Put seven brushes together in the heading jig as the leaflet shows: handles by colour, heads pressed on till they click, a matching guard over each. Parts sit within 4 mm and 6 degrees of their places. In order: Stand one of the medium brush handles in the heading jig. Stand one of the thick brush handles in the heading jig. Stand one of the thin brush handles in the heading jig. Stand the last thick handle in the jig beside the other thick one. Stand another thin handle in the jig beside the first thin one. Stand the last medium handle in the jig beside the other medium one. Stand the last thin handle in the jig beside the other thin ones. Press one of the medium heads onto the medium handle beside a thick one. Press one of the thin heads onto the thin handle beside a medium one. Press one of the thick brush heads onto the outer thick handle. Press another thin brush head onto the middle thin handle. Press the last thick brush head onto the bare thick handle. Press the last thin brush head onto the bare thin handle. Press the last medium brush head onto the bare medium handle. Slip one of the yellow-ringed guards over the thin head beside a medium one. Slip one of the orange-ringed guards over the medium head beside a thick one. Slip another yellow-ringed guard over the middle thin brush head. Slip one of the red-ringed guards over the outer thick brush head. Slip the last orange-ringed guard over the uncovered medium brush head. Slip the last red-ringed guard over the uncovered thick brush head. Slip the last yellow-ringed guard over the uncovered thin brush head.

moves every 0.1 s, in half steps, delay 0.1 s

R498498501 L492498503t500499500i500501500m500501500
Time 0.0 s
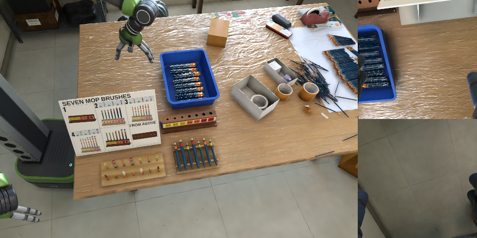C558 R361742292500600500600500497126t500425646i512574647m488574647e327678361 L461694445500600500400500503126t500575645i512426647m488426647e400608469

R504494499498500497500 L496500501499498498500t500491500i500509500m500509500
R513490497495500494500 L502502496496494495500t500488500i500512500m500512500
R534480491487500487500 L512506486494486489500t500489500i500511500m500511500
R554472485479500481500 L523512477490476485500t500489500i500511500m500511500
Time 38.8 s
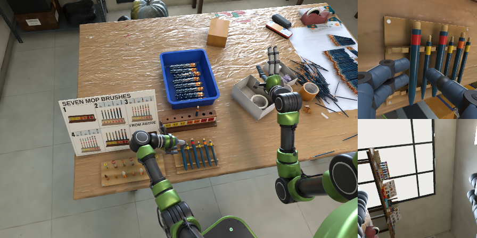C558 R601688440484474595504403474126t500425646i512574647m488574647e621740316 L510769372547587513586451514020t500519646i512482647m488482647e508724285

L524546499
L524540499498500501500
L518530501
L513520500
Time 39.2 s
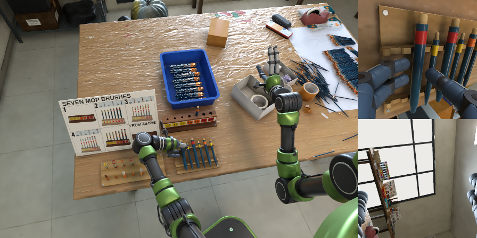C558 R601688440484474595504403474126t500425646i512574647m488574647e621740316 L513777372549587509585450515020t500519646i512482647m488482647e508723287

L507510499500500500500
hold
hold
hold
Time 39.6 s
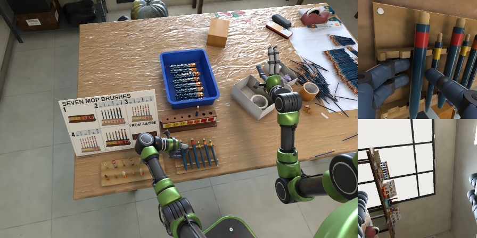C558 R601688440484474595504403474126t500425646i512574647m488574647e621740316 L515780372549587509585450515020t500519646i512482647m488482647e509723288

Lt500495500i500506500m500506500
hold
Lt500495500i500506500m500506500
Lt500499500m500501500
Lt500495498i500504498m500504498
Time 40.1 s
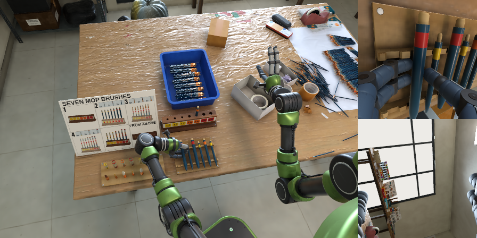C558 R601688440484474595504403474126t500425646i512574647m488574647e621740316 L515780372549587509585450515013t500516646i512486647m488486647e509723288

Lt500491496i500506497m500507497
Lt500488495i500509496m500509496
hold
L500494497m500509497
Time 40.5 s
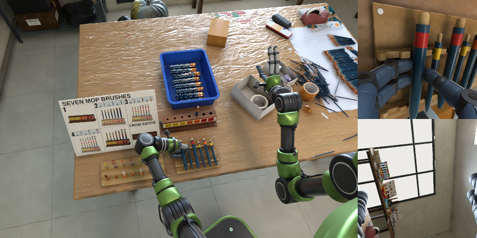C558 R601688440484474595504403474126t500425646i512574647m488574647e621740316 L515780372549587509585450515011t500515645i512486647m488486647e509723287

L500486497
L503474500503500500500
L509460505508498504500
L522448515518496506500
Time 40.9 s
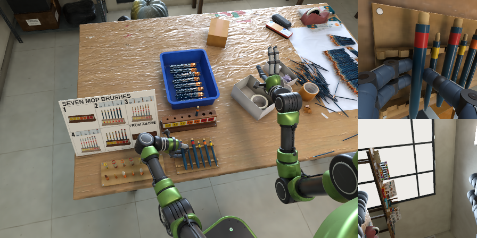C558 R601688440484474595504403474126t500425646i512574647m488574647e621740316 L515778372549587509585450515011t500514645i512487647m488487647e509723287

L537442524529494510500
L549440533536492513500
L555440538542492515500
L558440541545492515500
